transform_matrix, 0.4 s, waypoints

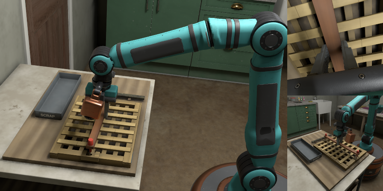R 698 -25 845, 0 0 -100, -100 8 0, 25. Camera 585 1082 1621, -3 -85 -52, -100 -1 8
matrix: -0.080 -0.997 -0.001 0.698 -0.997 0.080 -0.002 -0.025 0.002 0.001 -1.000 0.845; gripper: 0.025

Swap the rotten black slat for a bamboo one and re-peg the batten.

matrix: -0.076 -0.997 -0.001 0.698 -0.997 0.076 -0.002 -0.026 0.002 0.001 -1.000 0.827; gripper: 0.000
